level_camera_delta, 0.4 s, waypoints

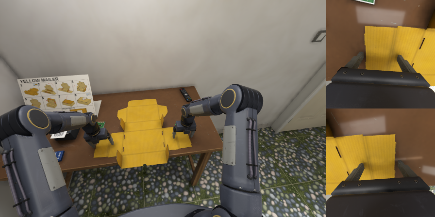R 121 746 506, -7 100 -1, 99 7 12, 100. L -354 746 448, 7 100 1, 99 -7 13, 100. Base. Camera 765, 0 71 71, 100 0 0

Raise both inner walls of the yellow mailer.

R488494500500499501500 L512493502500500499500 B500500500
